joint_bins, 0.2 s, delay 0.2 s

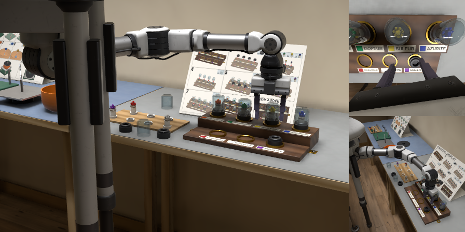R joints 48 92 88 66 89 92 84, 339 -637 897, 0 -1 -100, -30 -95 1, 62. Torso joints 613. Base. Camera -1148 -323 1355, 96 -2 -29, -2 -100 0

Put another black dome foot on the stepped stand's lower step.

102 128 127 165 126 128 137 145 128 128 128 128
